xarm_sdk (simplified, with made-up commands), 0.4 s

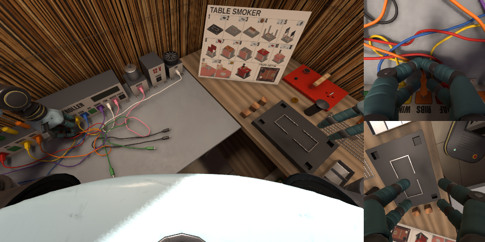R 259 -422 214, 0 0 -100, -30 96 0, 40, tips 18 -28 131, 19 28 131, -19 28 131, -19 -29 131. L 323 459 39, -3 -2 -100, -56 83 0, 0, tips 18 1 129, 19 -7 132, -19 -11 130, -19 9 129. Base. Head 0 63. Camera 113 -1 543, 45 0 -89, 0 -100 0
right.set_servo_cartesian([259.0, -421.9, 213.9, -180.0, 0.2, -162.8])
right.set_gripper_position(303)
right.move_thumb(18.4, -28.3, 130.9)
right.move_index(18.6, 27.7, 131.0)
right.move_middle(-18.6, 28.3, 131.2)
right.move_ring(-18.6, -28.6, 130.8)
left.set_servo_cartesian([322.8, 458.7, 39.5, 179.9, -1.9, -146.1])
left.set_gripper_position(0)
left.move_thumb(18.2, 0.6, 128.6)
left.move_index(18.6, -7.2, 131.6)
left.move_middle(-18.6, -11.3, 129.8)
left.move_ring(-18.6, 9.4, 129.2)
base.move(0.0, 0.0, 0.0)
head.move(-0.1, 63.1)

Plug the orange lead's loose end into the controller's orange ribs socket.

right.set_servo_cartesian([258.3, -422.4, 213.8, -179.9, 0.1, -162.8])
right.set_gripper_position(306)
right.move_index(18.6, 28.0, 131.1)
right.move_middle(-18.6, 28.4, 131.5)
right.move_ring(-18.6, -29.1, 130.6)
left.set_servo_cartesian([335.6, 467.3, 40.2, 179.9, -1.7, -146.1])
left.move_thumb(18.4, -33.4, 100.2)
left.move_index(18.6, 41.8, 75.6)
left.move_middle(-18.6, 35.4, 82.9)
left.move_ring(-18.6, -35.3, 83.3)
